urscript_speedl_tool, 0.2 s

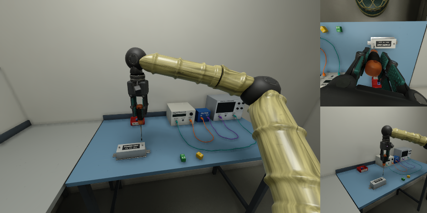R -96 233 491, -1 100 0, -99 0 15, 31. Base. Camera 482, 0 39 92, 100 0 0

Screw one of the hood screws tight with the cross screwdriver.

speedl(in_tool([0.000, 0.000, 0.000, 0.00, 0.00, 0.00]), a=5)
rq_move(205)
set_base([0.000, 0.000, 0.00])
